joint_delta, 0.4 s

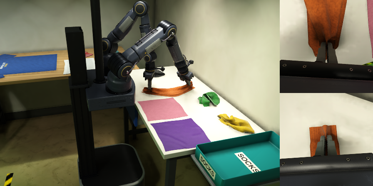R joints -23 68 -7 82 -57 9 46, 615 37 844, 48 23 -85, 44 -90 0, 5. L joints -39 53 -15 125 -25 14 22, 321 52 841, 0 0 -100, -52 -86 0, 4. Torso joints 565. Base. Camera -187 -1434 1568, 25 86 -44, 96 -28 1

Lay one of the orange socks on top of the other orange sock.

R480530478483505485519502 L512527484505490462495496 B500500500
